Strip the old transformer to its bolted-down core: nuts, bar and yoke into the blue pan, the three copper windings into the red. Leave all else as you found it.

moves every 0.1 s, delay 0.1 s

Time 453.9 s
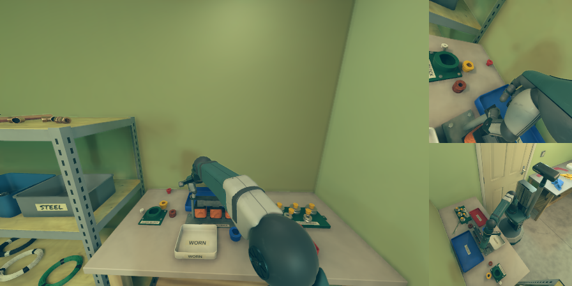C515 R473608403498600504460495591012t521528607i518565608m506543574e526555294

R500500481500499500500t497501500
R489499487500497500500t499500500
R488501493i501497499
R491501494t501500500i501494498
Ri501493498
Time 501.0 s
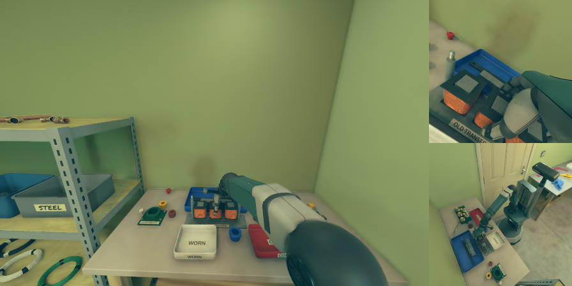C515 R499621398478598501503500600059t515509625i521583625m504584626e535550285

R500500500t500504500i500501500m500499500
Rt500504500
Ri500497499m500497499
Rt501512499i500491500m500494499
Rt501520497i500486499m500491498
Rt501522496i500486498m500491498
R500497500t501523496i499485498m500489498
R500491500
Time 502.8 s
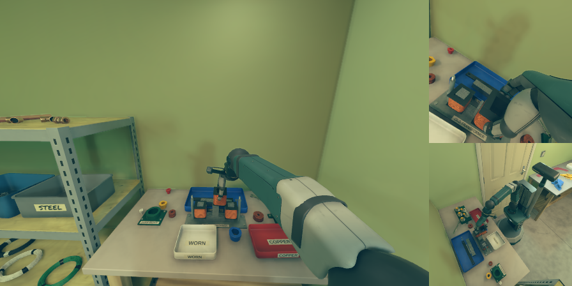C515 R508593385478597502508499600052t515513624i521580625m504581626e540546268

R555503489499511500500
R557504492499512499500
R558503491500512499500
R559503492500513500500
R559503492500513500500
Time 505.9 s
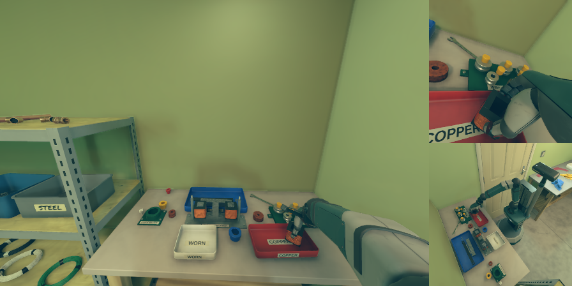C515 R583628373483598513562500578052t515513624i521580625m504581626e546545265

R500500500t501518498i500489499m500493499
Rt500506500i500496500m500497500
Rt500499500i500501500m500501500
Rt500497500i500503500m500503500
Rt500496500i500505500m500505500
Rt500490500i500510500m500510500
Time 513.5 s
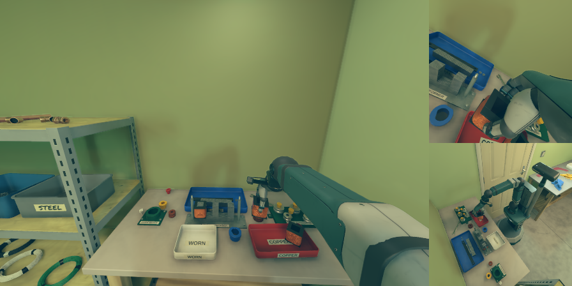C515 R548597371487599504528500596052t515512624i521579625m504580625e542545252

R546517482499511499500
R535525487499508499500
R522530492500505499500
R512527496500503500500
R506519498
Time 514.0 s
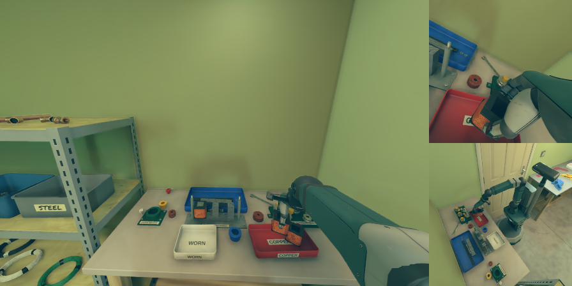C515 R563610365488599505540500592052t515512624i521579625m504580625e540545249

R503510499
hold
hold
hold
R500505500
R500513500
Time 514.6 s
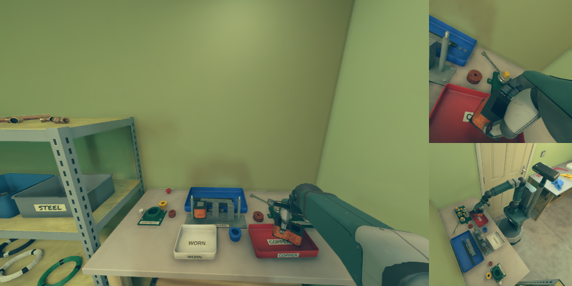C515 R564613365488599505540500592052t515512624i521579625m504580625e541545250

R500521500
R500524500
R500523500
R500519500
R501513499
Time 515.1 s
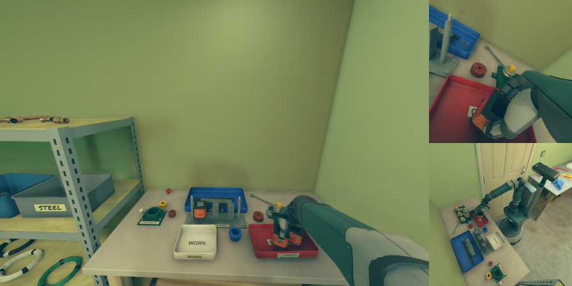C515 R563625365488599505540500592052t515512624i521579625m504580625e541545254

R501508499t500523496m501492499
R500503499
R500500500
hold
hold
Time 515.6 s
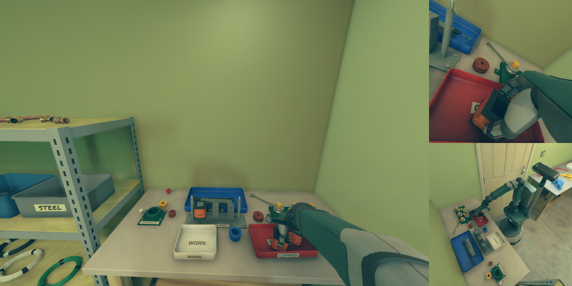C515 R564628365488599505540500592052t514512624i522579625m505580625e542545255

R500500499t502518498i499488499m500493499
Rt501506500i500496500m500498500
Rt500499500i500501500m500501500
Rt500497500i500503500m500503500
Rt500496500i500505500m500505500
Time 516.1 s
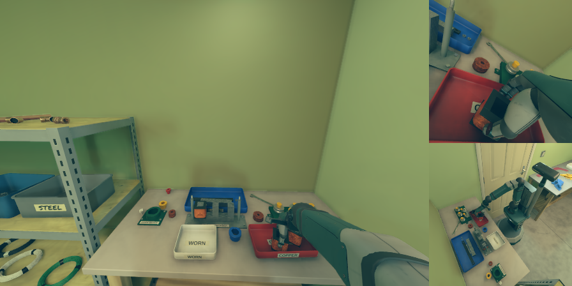C515 R564629365488599505540500592056t514510625i522581626m505581626e542545254

Rt500491500i500511500m500510500
Rt501493500i500508500m500508500
Rt501496500m500504500
Rt501500500
hold
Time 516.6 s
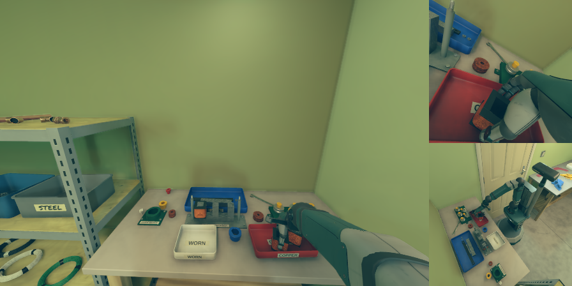C515 R564628365488599505540500592072t515503625i522590626m505590626e542545254

hold
R500492500
R500484500
R500477500
R500472501
R500463500
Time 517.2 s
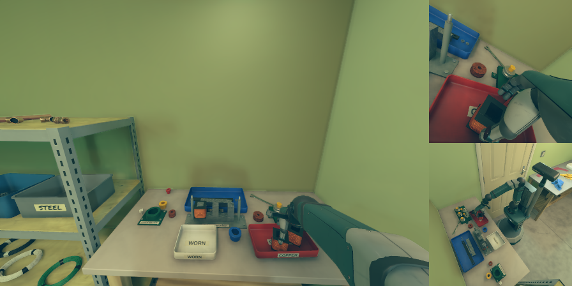C515 R564619365488599505540500592072t515503625i522590626m505590626e541545252

R497456501500499500500
R486457505500497501500
R474463509501495501500
R462477513501493502500
R453491516501492503500
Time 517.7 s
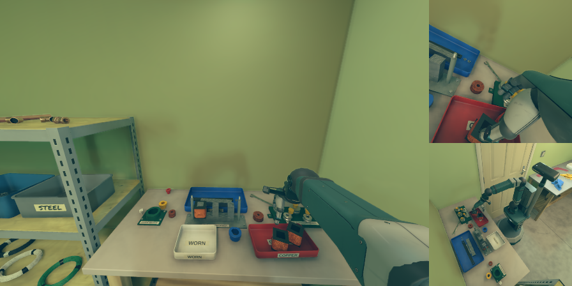C515 R554600369486599505534500594072t515503625i522590626m505590626e541545250

R448499518501492504500
R447501518502492504500
R447501518502492503500
R447501518501492503500
R446501518501493504500
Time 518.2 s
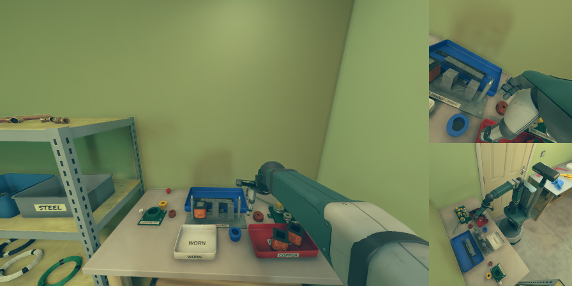C515 R528599378480598504519500598072t515503625i522590626m505590626e542545258

R446501518501493504500
R447501518501493504500
R446501518500494504500
R446501517500495504500
R447502517501495504500
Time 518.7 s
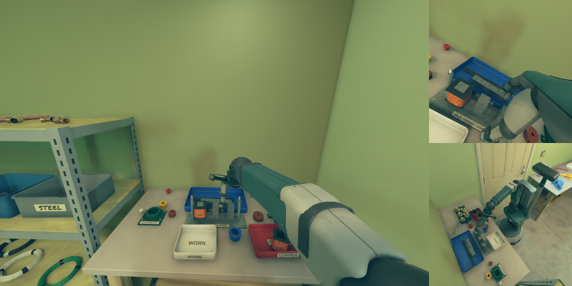C515 R500599387474597502508500600072t515503625i522590626m505590626e538546272

R449504518501496504500
R452510520500497504500
R467524521
R483535519
R494536512
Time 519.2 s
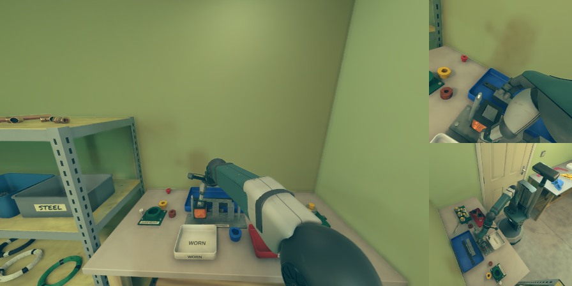C515 R481608398469595500503501600072t515503625i522590626m505590626e531551286

R498533504
R500526500
R501520500
R501511500
hold
